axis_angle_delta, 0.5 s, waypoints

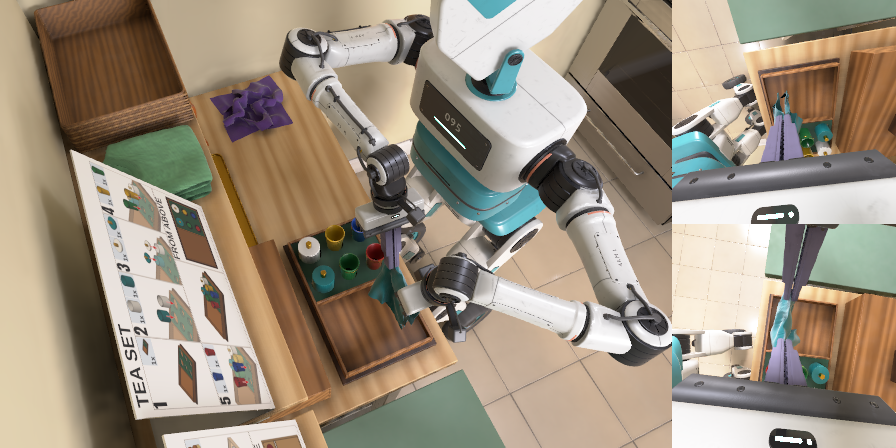R 371 123 201, 6 30 -95, 98 -19 0, 2. L 390 221 200, -4 -24 -97, 98 -18 0, 3. Base. Camera 768 451 1230, -29 -40 -87, -83 56 3

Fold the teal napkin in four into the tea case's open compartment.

right position: -1.0 1.2 -2.3; rotation: 0.69 0.01 0.72 0.7; gripper: 0.0
left position: -1.0 1.4 -2.3; rotation: 0.63 0.23 0.74 0.6; gripper: 0.0
base: 0.0 0.0 0.0
